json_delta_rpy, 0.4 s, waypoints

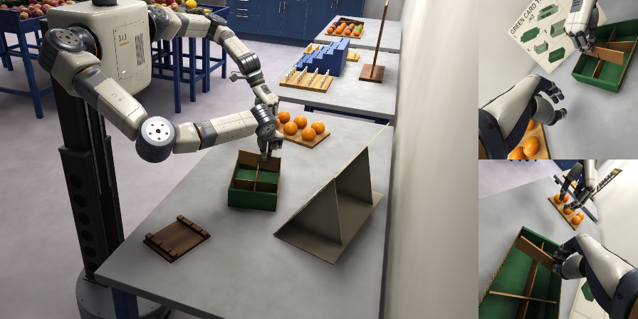R 558 98 962, 3 6 -100, -2 100 6, 0, tips 15 40 125, 24 54 125, 6 53 126, -10 43 56, -22 42 51. L 491 288 1003, 0 0 -100, -93 38 0, 18, tips 15 -30 124, 23 -63 125, 6 -63 125, -10 -41 66, -22 -39 59. Base. Camera 862 -1040 1624, -29 82 -50, 94 35 4

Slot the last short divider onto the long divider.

{"right": {"position": {"x": 0.1, "y": 2.6, "z": -9.9}, "rotation": {"roll": 0.0, "pitch": 0.0, "yaw": 7.3}, "thumb": {"thumb_x": 0.2, "thumb_y": 10.9, "thumb_z": -3.5}, "index": {"index_x": -0.7, "index_y": -3.5, "index_z": -1.4}, "middle": {"middle_x": -0.5, "middle_y": -6.5, "middle_z": -3.1}, "ring": {"ring_x": -0.1, "ring_y": 0.3, "ring_z": -0.1}, "little": {"little_x": 0.4, "little_y": 0.0, "little_z": 0.0}}, "left": {"position": {"x": 0.0, "y": -0.1, "z": 0.0}, "thumb": {"thumb_x": 0.0, "thumb_y": -0.1, "thumb_z": 0.0}, "middle": {"middle_x": 0.0, "middle_y": 0.2, "middle_z": -0.1}, "ring": {"ring_x": 0.0, "ring_y": 0.0, "ring_z": 0.1}, "little": {"little_x": 0.2, "little_y": 0.0, "little_z": 0.0}}, "base": {"forward": 0.0, "left": 0.1, "turn_left": 0.0}}
